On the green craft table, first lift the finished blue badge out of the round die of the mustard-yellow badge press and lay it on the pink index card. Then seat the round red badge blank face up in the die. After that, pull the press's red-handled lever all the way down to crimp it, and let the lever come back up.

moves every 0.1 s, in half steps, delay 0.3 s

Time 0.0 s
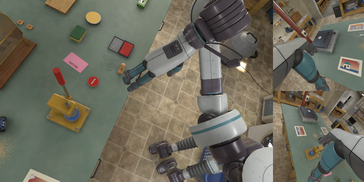C566 R540620309499600500408499462119t521486652i530630654m506630655e611636396 L475631186500600500593500538119t522514652i530370654m506370654e584631137

hold
R500496500 L501494502e495504503
R503484501e494490501 L501482502e484514508
R503468501e492478502 L503466501e478514514
R501456502e496464500 L503454501e477504519
R503444501e503450498 L503444501498500501500e479492527
R503446501e503452498 L501448502e484484524
R503454501499500503500e503458501 L500454500e488480519
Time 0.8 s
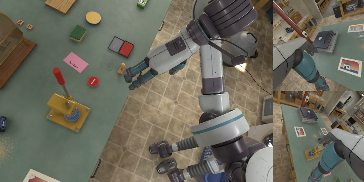C566 R540616309499600499408499462119t521486652i530630654m506630655e611633396 L476626186499600500593501538119t522514652i530370654m506370654e581632138

R500458500e504458502 L500456500e490476518
R498454501e504452500 L499454503e491472520
R500456500e503452498 L500456500e493472519
R502458499e503456501 L500460500e494476518
R500458500e503454501 L500458500e494474518
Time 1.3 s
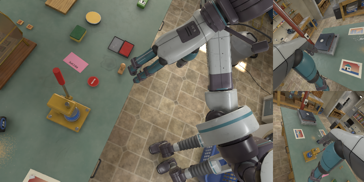C566 R540604309498600499408498462119t521486652i530630654m506630655e611621396 L476614186499600500593501538119t522514652i530370654m506370654e577628144

R498456501e503452501 L500458500e493476519
R497462499e501454502 L497464499e492480521
R496472498499500498500e498462504 L496478500e491490520
R494488499501500497500e495478503 L494496499501500497500e488506519
R494498499 Le489514516
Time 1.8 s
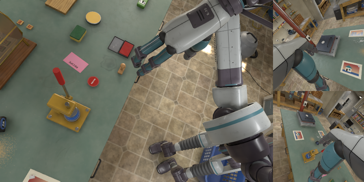C566 R540591309499600499408498462119t521486652i530630654m506630655e613609396 L476601186499600500592501538119t522514652i530370654m506370654e576622148

hold
R500498500
hold
L504496500
Ri499500500m500497500
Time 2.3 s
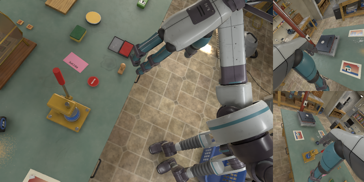C566 R539589309500600500408500462119t521486652i530630654m506630655e612604396 L475601186500600500593500538119t522514652i530370654m506370654e573623152

Ri497500500m500476497
Ri494500499m501442479
Ri493500499m502433450
Rm502455446
Rm502484463
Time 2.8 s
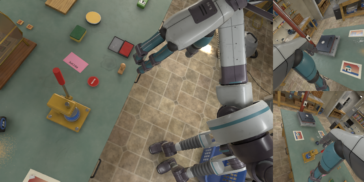C566 R540589309500600500408500462115t521486652i528629654m506613653e612604397 L475600186500600500593500538119t522514652i530370654m506370654e573622152

Rm501497486
Rm500499495
hold
Rm500500499
R497506499498504501500t500502501i500491502
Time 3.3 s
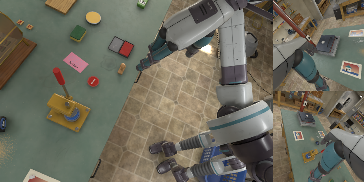C566 R540589309500600500408500462086t521486652i522629653m508555595e612604397 L475600186500600500593500538119t522514652i530370654m506370654e573622152

R489522497498512504500t500506501i500487502
R479542496497522507500t500509501i500486501
R471558495496530509500t500511501i500489500
R466566495496536512500t500511501i500490500
R465570493496538512500i500490498
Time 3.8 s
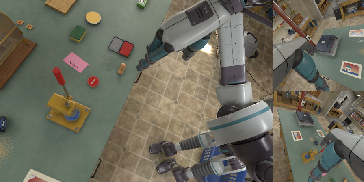C566 R538592308498600499406498467077t521489652i522618655m508554593e612605397 L475600186500600500593500538119t522514652i530370654m506370654e573622152

R467568492496538512500t500504499i500489492
R467568492496536512500t500506499i500493492
R466570495496536512500t500509500i501496492
R466572495495538510500t500508498i501497492
R465572493495538510500t500509492i501497494
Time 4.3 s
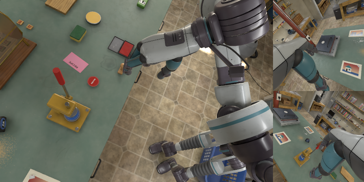C566 R529609307488599496401488498054t522503654i522600649m508554593e609612399 L475600186500600500593500538119t522514652i530370654m506370654e573622152

R467572492495538510500t502510485
R468572494495536510500t502509497i501496499m500500499
R468574494495536510500t499497503i500501500m500500501
R466576495493536511500t499499500i500501500m500500501
R468576494493536511500t500502494i499500500
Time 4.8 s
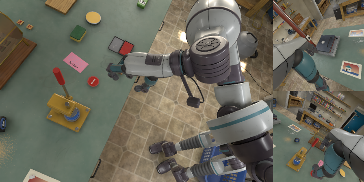C566 R520627305478598497407480532035t523519643i523595640m508554593e607612399 L475600186500600500593500538119t522514652i530370654m506370654e573622152

R469576496493536511500t500509495i501494499m500500497
R471578495491538512500t500499498i500501500m500500499 L500500500
R472580493491536512500t500499498i500502500e447464460
R472580493491536512500t500497497e439468455
R472582493490536513500t501500497m500500501
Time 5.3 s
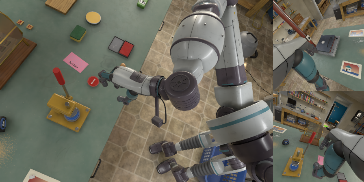C566 R511647304469595499424476561030t523523642i524592639m508554592e601603393 L475600186500600500593500538119t522514652i530370654m506370654e573622152

R472586493490536513500
R474586492490534513500t500500499
R476586491490534513500
R476588491488534515500
R475590490488534515500
